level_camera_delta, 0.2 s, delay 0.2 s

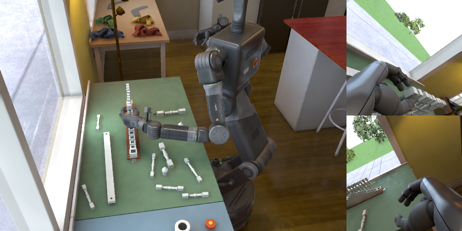R 169 815 1890, -32 50 -81, -93 0 37, 24, tips 15 27 124, 24 66 125, 6 66 125, -10 40 66, -22 39 59. L -230 930 1316, -18 6 98, 98 -4 18, 25, tips 16 -27 124, 25 -67 125, 5 -67 125, -10 -40 62, -21 -40 57. Base. Camera 1893, 0 59 80, 100 0 0

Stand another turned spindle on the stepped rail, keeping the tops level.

R500500500500500500501t501499500i500500500m500500500r500500500l500500499 L510474465498497498499t499500500i500500500m501500500r500500504l500500503
